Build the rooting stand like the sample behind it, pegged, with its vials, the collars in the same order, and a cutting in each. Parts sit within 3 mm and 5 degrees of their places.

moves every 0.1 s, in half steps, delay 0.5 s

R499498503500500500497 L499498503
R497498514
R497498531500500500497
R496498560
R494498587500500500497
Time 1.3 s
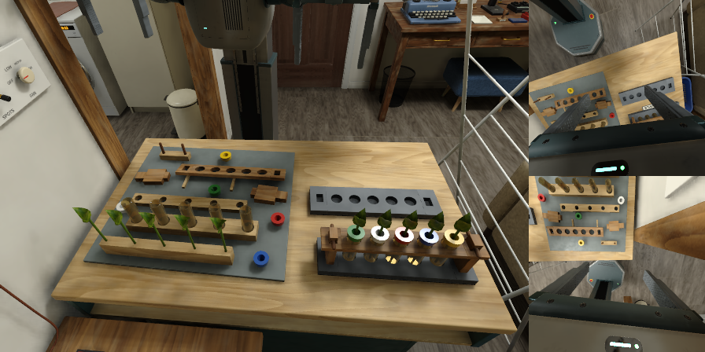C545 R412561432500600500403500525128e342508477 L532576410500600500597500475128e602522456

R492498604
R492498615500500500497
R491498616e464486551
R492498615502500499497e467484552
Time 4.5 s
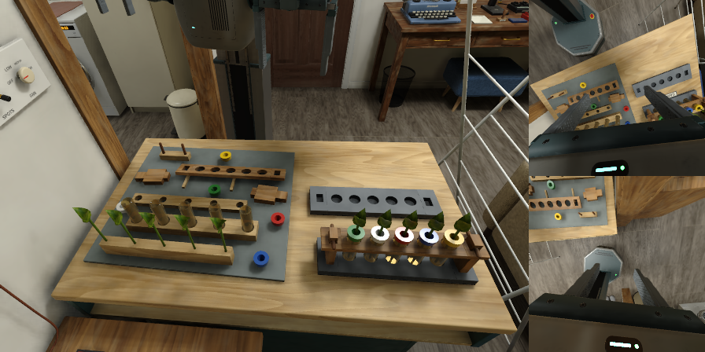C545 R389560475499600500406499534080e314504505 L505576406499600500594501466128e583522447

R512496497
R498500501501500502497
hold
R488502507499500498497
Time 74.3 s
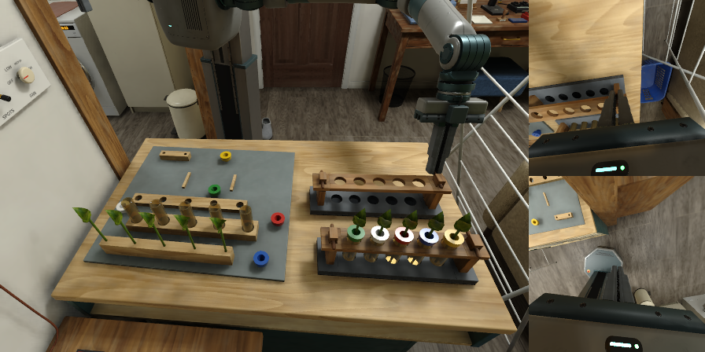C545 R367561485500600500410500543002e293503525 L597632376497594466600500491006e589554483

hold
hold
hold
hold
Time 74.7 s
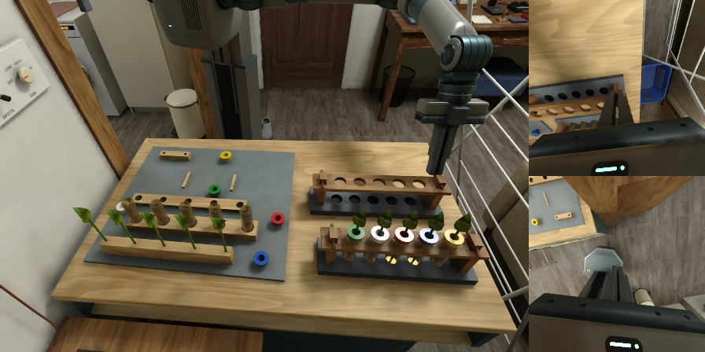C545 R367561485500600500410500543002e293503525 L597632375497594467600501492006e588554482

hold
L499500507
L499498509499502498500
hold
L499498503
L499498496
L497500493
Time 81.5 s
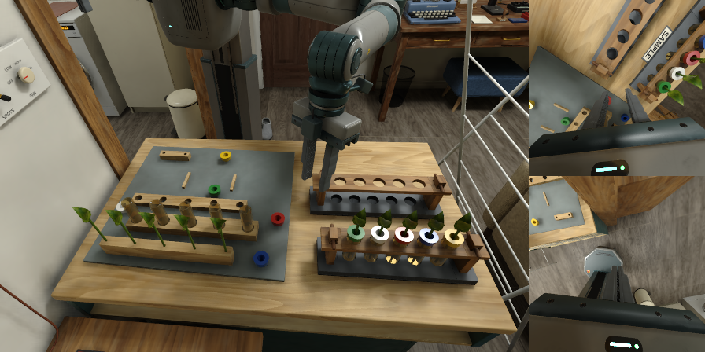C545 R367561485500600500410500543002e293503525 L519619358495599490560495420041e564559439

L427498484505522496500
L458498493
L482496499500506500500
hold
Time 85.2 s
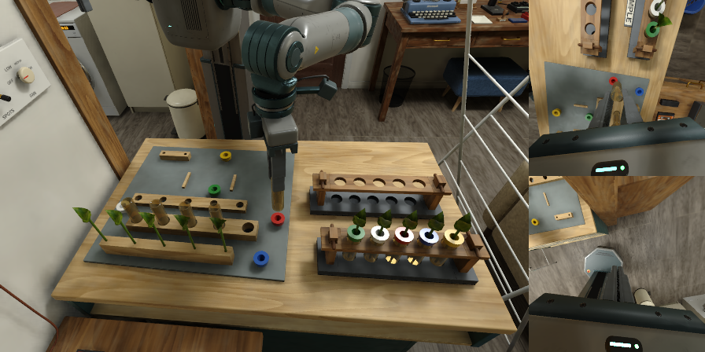C545 R367560485500600500410500543002e293503525 L504610353500600500518500402026e548556425

L634488528500512500500
L634490528500512500500
L634488528499512498500
L634488528499512498500
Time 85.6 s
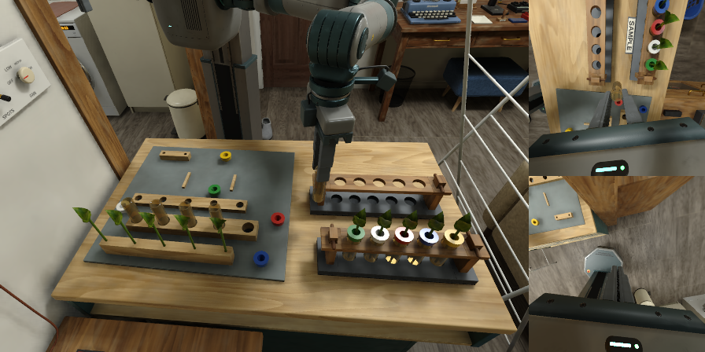C545 R367561485500600500410500543002e293503525 L527609357500600500511500401026e559556434

L634488528499512498500
L634490528499512498500
L625496527499512498500
L593514521499510498500
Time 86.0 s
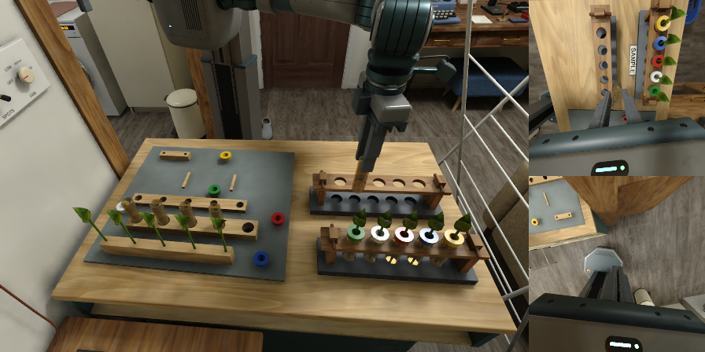C545 R367561485500600500410500543002e293503525 L550608361500600500503500400026e567556443

L555526514499508498500
L525524507
L508512503
hold
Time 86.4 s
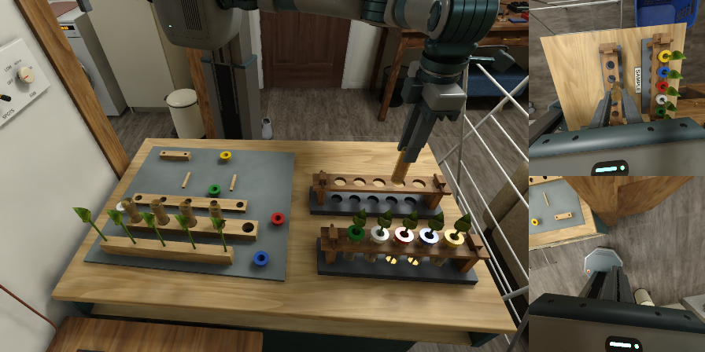C545 R367561485500600500410500543002e293503525 L573606366500600500496500400026e572555449

hold
hold
L499506503
L499514503
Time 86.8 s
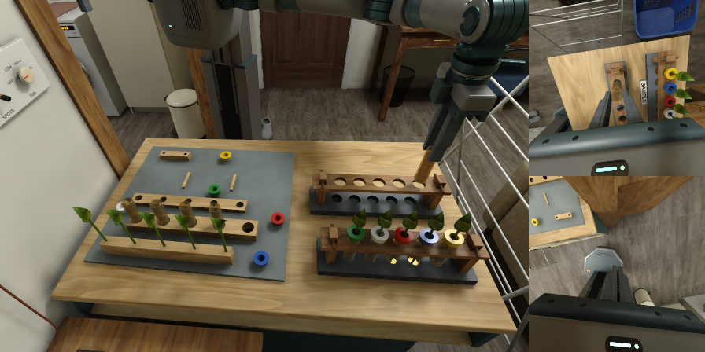C545 R367560485500600500410500543002e293503525 L585610368500600500491500400026e574556452

L499528503
L499536503
L500550504
L500560504
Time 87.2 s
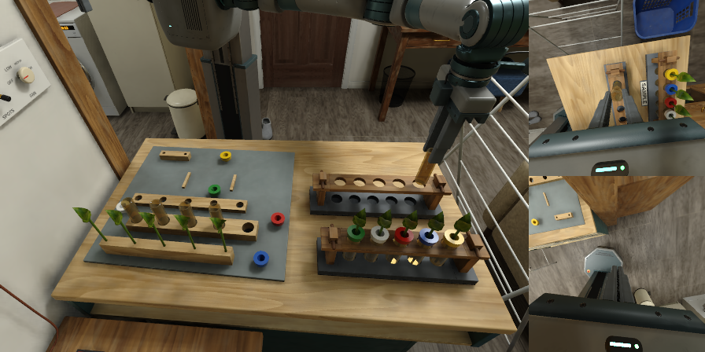C545 R367561485500600500410500543002e293503525 L585610368501600500491500400026e574556452

L500562504
L499558503
L499546503
L499534503
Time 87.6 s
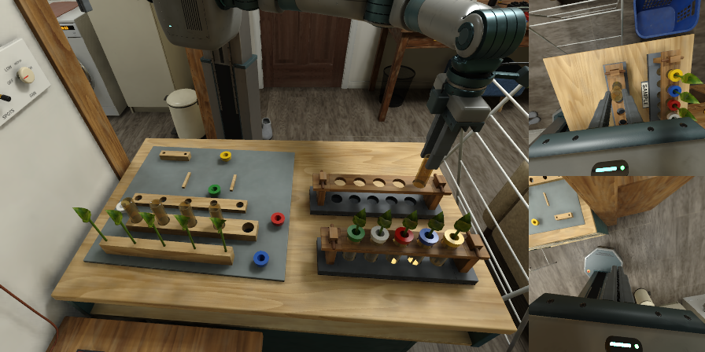C545 R367561485500600500410500543002e293503525 L585616368501600500491500400026e574556452

L499524503
L500518504
L499512503
hold
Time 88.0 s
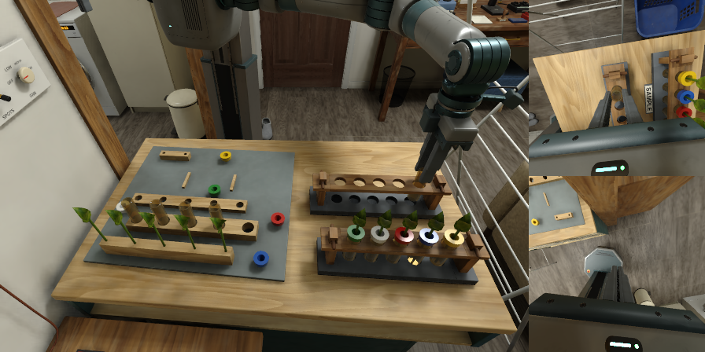C545 R367560485500600500410500543002e293503525 L586626368501600500491500400026e575558453

hold
hold
L499498503500500500510
hold
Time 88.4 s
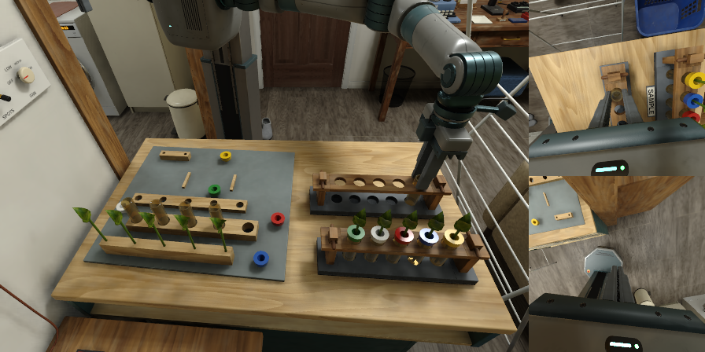C545 R367561485500600500410500543002e293503525 L585632368500600500491500400026e575559453

hold
hold
L499486503
L497464503
L474452500
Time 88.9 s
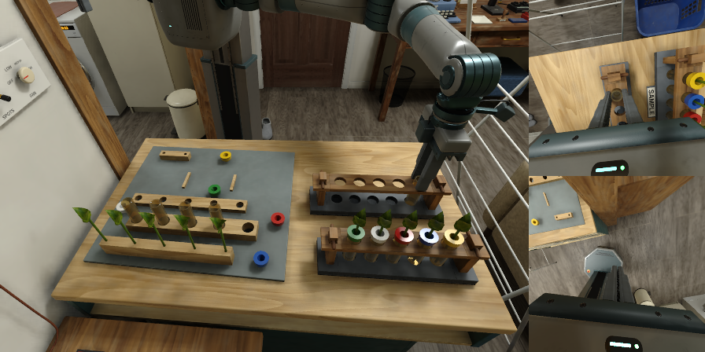C545 R367561485500600500410500543002e293503525 L585632368500600500491500400035e574559453

L435456494
L397470490
L371482485
L364488484500500500505
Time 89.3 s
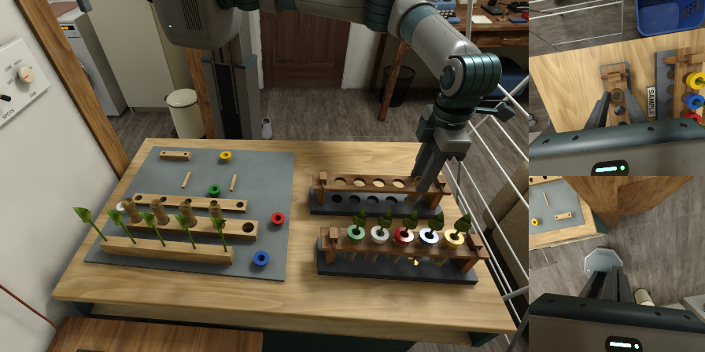C545 R367561485500600500410500543002e293503525 L585632368500600500491500400036e574559453

L362492484
L363492486
L363492486
L360490485
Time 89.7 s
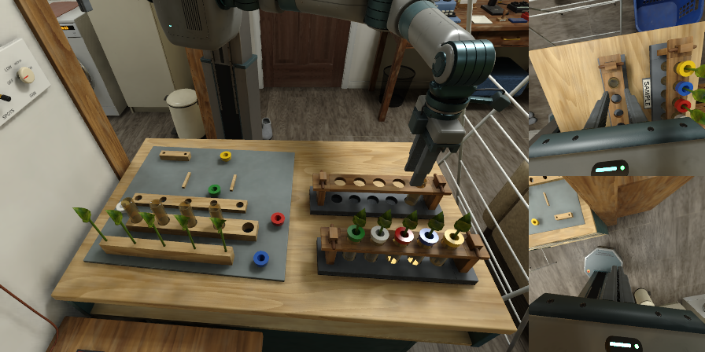C545 R367560485500600500410500543002e293503525 L577625367500600500491500400036e574558452

L362490484e452506446
L362490484e447504444
L362492484
L362492484
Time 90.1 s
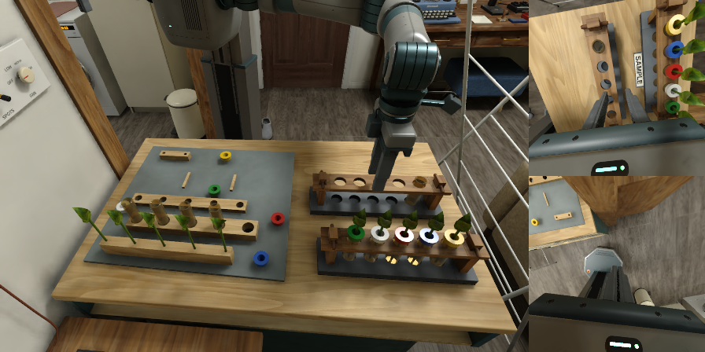C545 R367561485500600500410500543002e293503525 L554624363501600500491500400041e571560447

L362492484
L362490484
L362490484
L362490484
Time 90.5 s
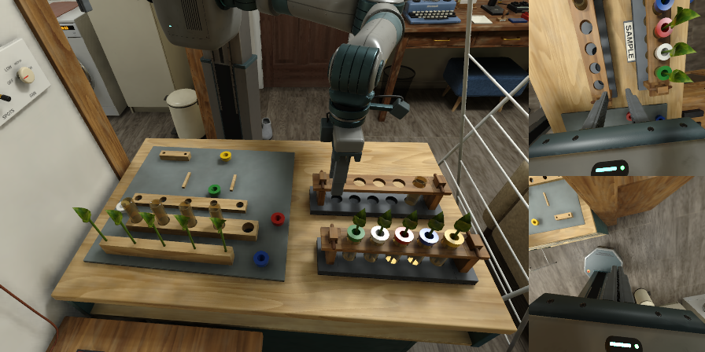C545 R367561485500600500410500543002e293503525 L531623360501600500491500400041e563561439

L362492484e407500440
L365492485
L367492485
L378492486
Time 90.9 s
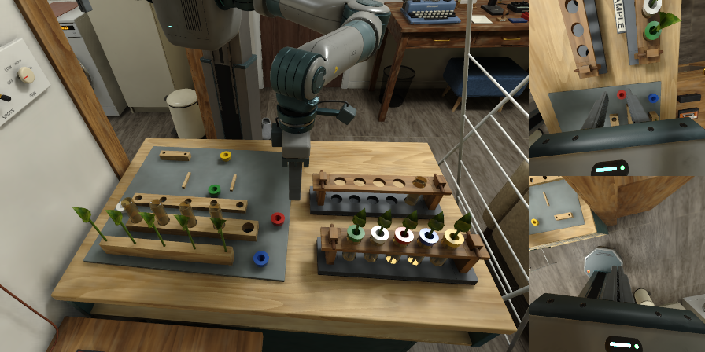C545 R367561485500600500410500543002e293503525 L508622357501600500491500400041e553562429

L401492490
L436494496
L468496500
L488496503
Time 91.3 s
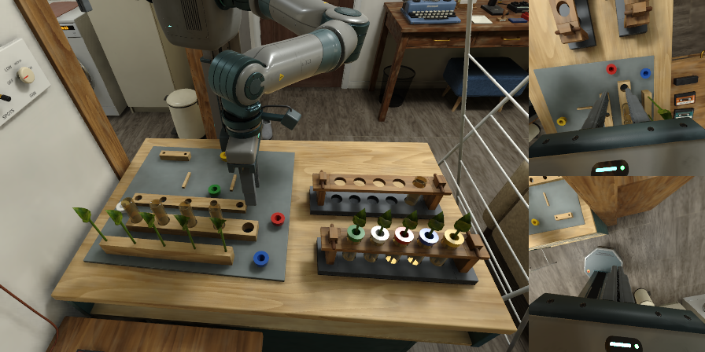C545 R367560485500600500410500543002e293503525 L485621353501600500491500400041e538563419

hold
hold
hold
L498512501
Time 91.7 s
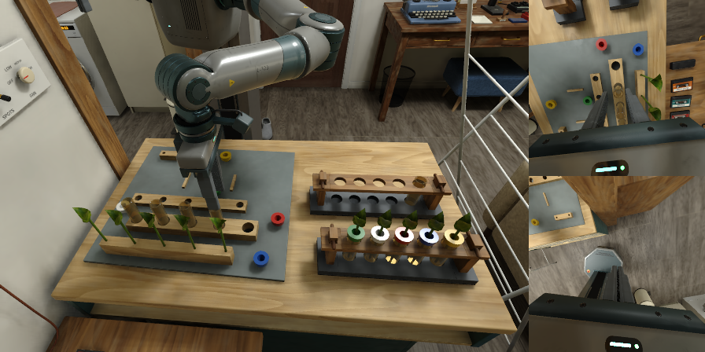C545 R367561485500600500410500543002e293503525 L467620351501600500491500400041e525563413

L498526501
L501540502
L501544502
L501540502
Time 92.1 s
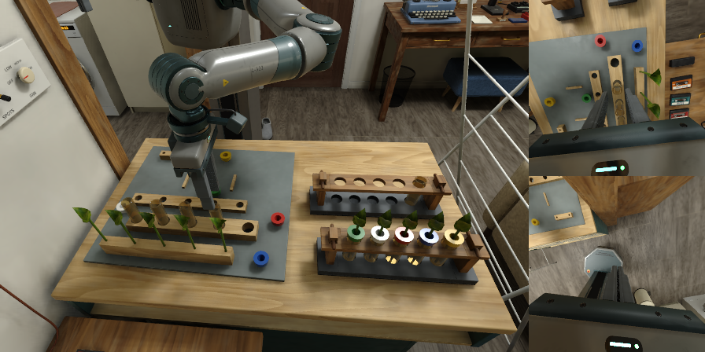C545 R367560485500600500410500543002e293503525 L466620351501600500491500400041e524563412

L501534502
L499520503
hold
hold
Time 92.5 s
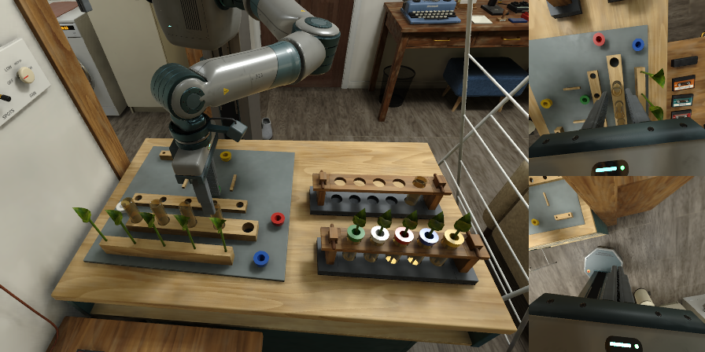C545 R367561485500600500410500543002e293503525 L465625351501600500491500400041e523565412

hold
L500498504500500500460
hold
hold
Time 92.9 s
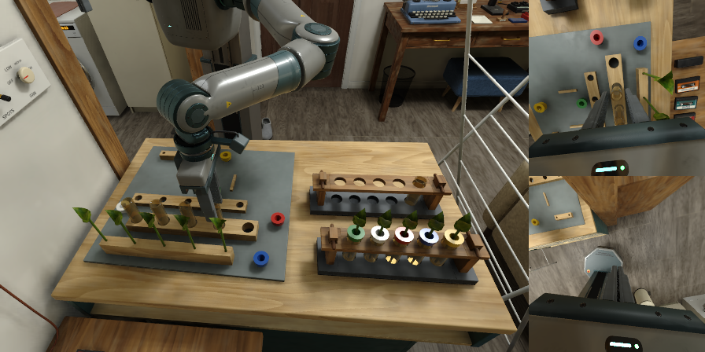C545 R367561485500600500410500543002e293503525 L466630351501600500491500400041e524568413

hold
L501486502
L501464502
L501440502e493468494
L501422502
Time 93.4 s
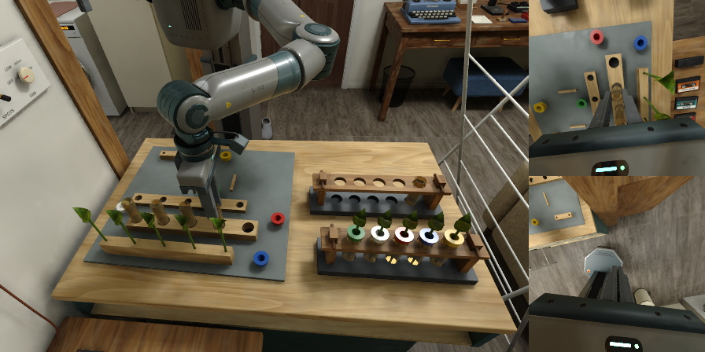C545 R367561485500600500410500543002e293503525 L465631351500600500491500400025e524568413

L517418506
L548426511
L585442518
L612458522
L628470524
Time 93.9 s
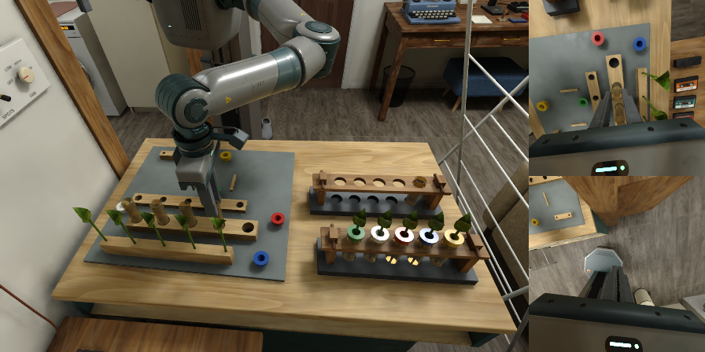C545 R367561485500600500410500543002e293503525 L466627351500600500491500400025e524566413

L633476526
L635480525
L633480526
L633478526
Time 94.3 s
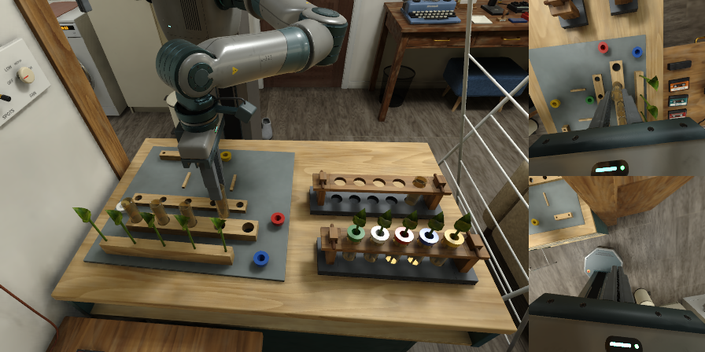C545 R367561485500600500410500543002e293503525 L472614352501600500491500400025e529560414

L633478526
L635478525e565486554
L634478524
L634478524
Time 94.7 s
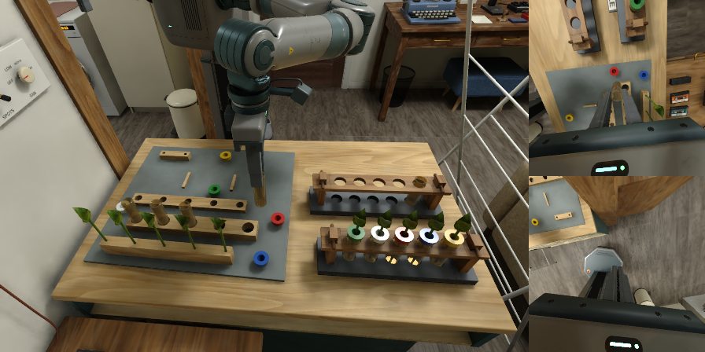C545 R367560485500600500410500543002e293503525 L497610356500600500491500400025e548559425

L633478526
L635478525
L635478525
L635478525
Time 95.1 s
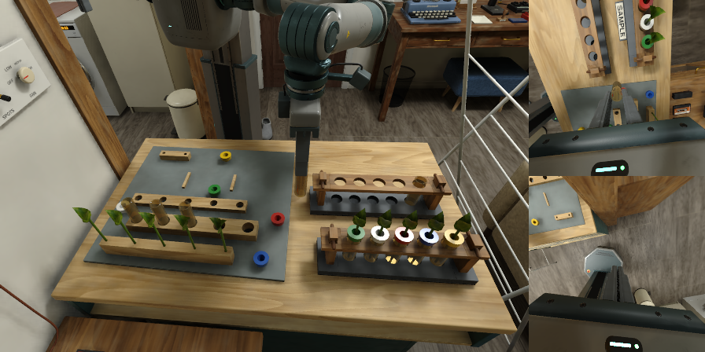C545 R367560485500600500410500543002e293503525 L517607359500600500491500400025e557558433

L633478524
L624492524
L610516522
L585540518
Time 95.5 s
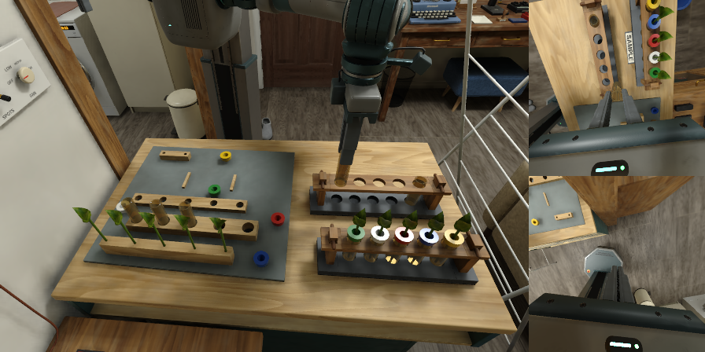C545 R367561485500600500410500543002e293502525 L540604363500600500491500400025e566556442

L552552511
L524546506
hold
L500508504
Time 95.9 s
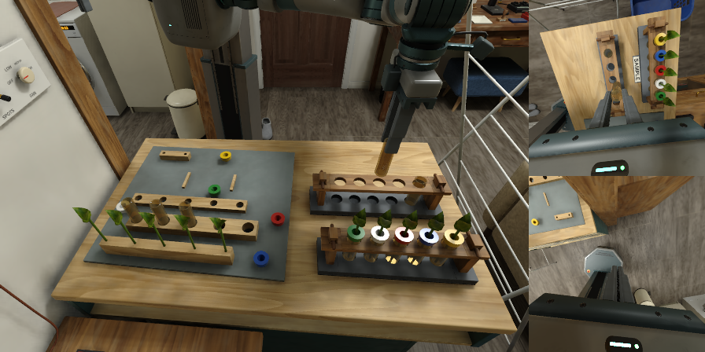C545 R367560485500600500410500543002e293502525 L562601367500600500491500400025e572555449

hold
hold
hold
L500506500
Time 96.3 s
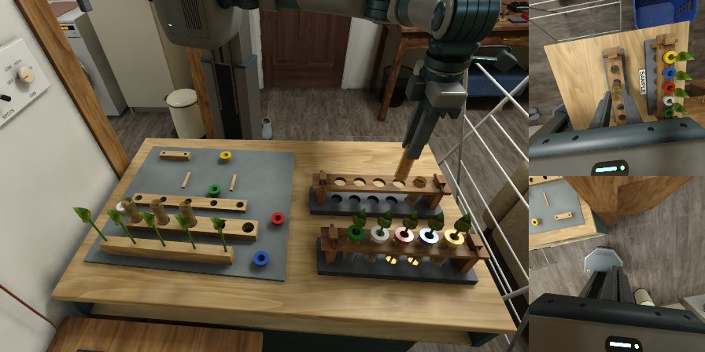C545 R367560485500600500410500543002e293503525 L574610369500600500491500400025e575556453

L500514500
L500528500
L499536503
L500552504
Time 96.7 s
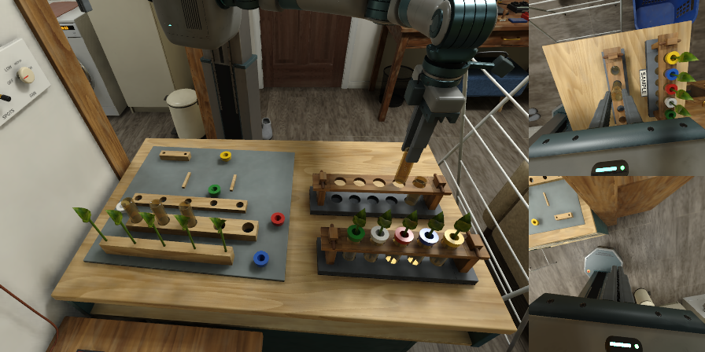C545 R367561485500600500410500543002e292503525 L574610369500600500491500400025e575556454

L499560503
L499564503
L499558503
L497546503
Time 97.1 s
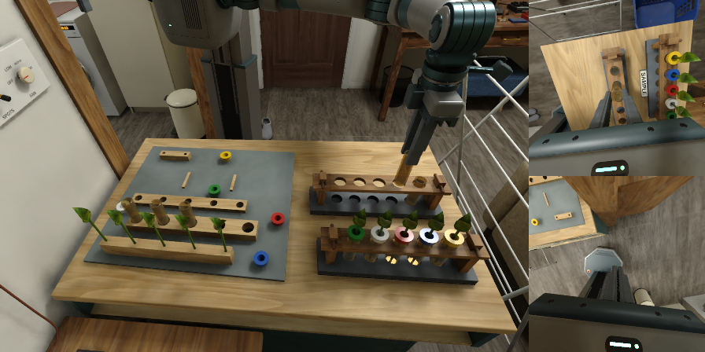C545 R367561485500600500410500543002e293503525 L574613369500600500491500400025e575556453

L498534505
L499524503
L500518504
L499510503
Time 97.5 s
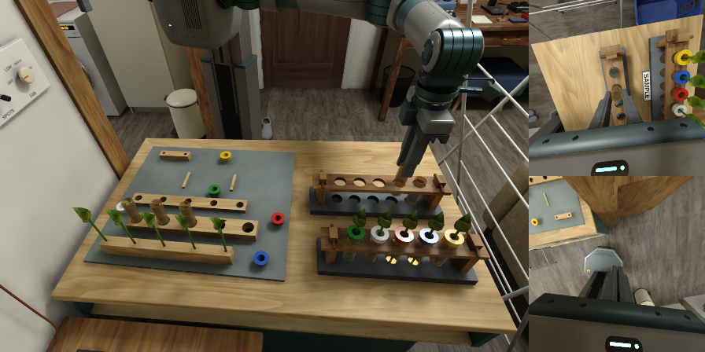C545 R367560485500600500410500543002e293503525 L574623369500600500491500400025e575557454

L499504503
hold
hold
L499498503500500500511
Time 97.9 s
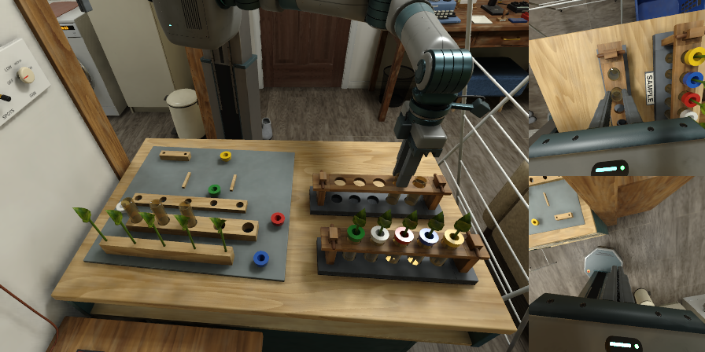C545 R367561485500600500410500543002e293503525 L574631369500600500491500400025e575558454

hold
L499494503
L499476503
L494454502
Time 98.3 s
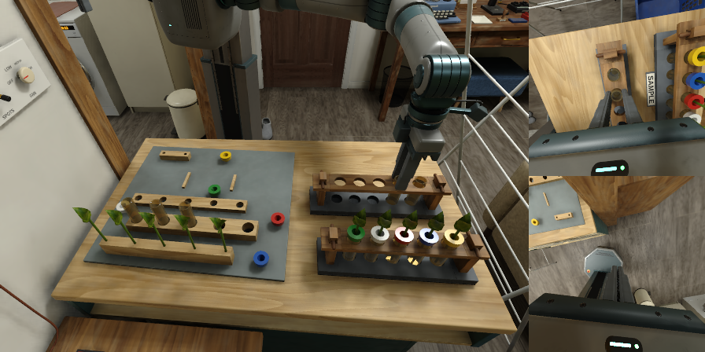C545 R367561485500600500410500543002e293503525 L574632369500600500491500400025e575559454

L470442499
L440444496
L405460493
L382478489500500500505
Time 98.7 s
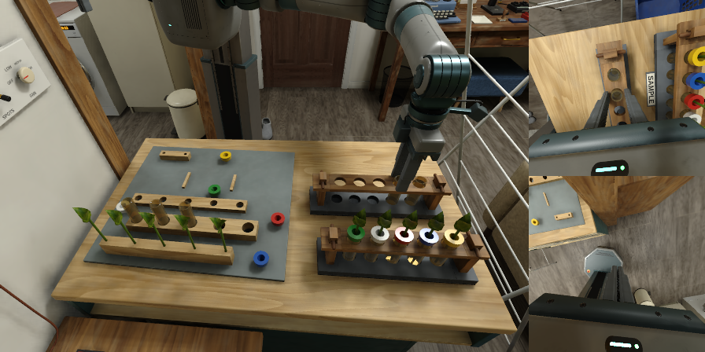C545 R367561485500600500410500543002e293503525 L574632369500600500491500400036e575559454

L369490486
Re502500499 L366494487e467504455
L366494487
L364494488
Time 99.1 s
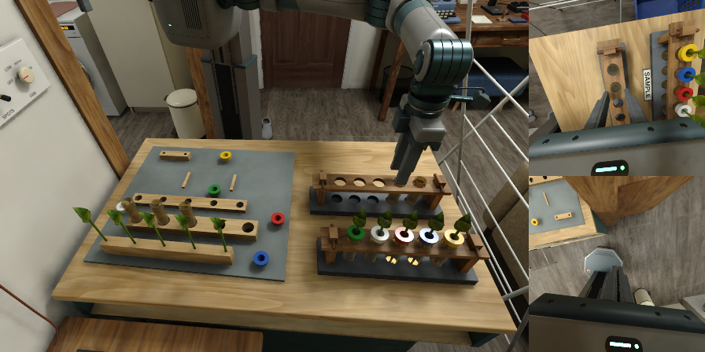C545 R367560485500600500410500543002e293503525 L570624368500600500491500400036e575558454

L366494487
L366496487
L366496487
L364496488e437506439
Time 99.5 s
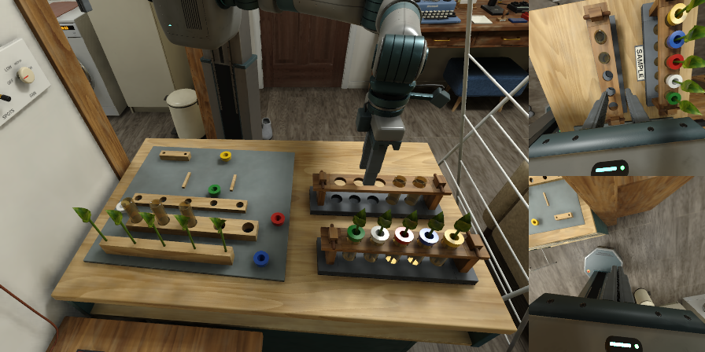C545 R367561485500600500410500543002e293502525 L550622366501600500491500400041e571559448

L363494486e430504438
L363494486e426502439
L364494488
L366496487
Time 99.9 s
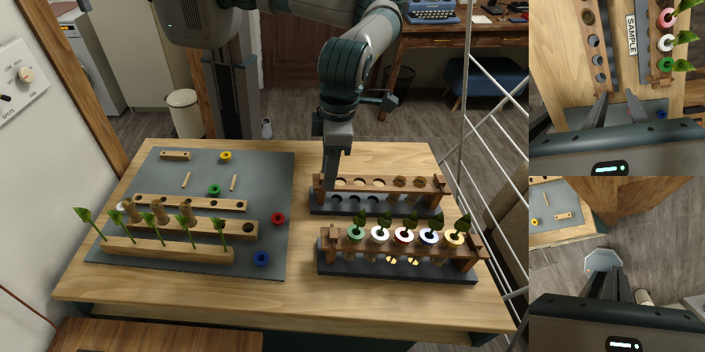C545 R367561485500600500410500543002e293502525 L527621363501600500491500400041e564560439

L366496487
L366494487
L366494487
L366494487
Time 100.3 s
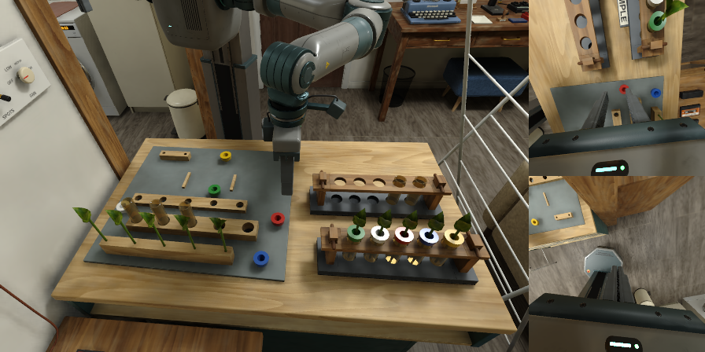C545 R367561485500600500410500543002e293502526 L504621360500600500491500400041e553561429

L366494487e391496453
L370494488
L390494490
L420496493
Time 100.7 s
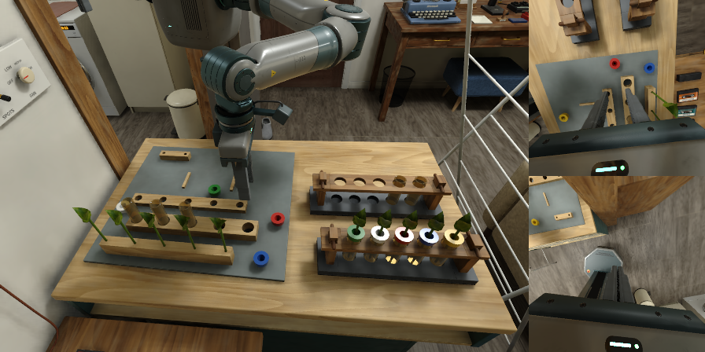C545 R367561485500600500410500543002e293502525 L481621357500600500491501400041e539562419

L454498497
hold
hold
hold
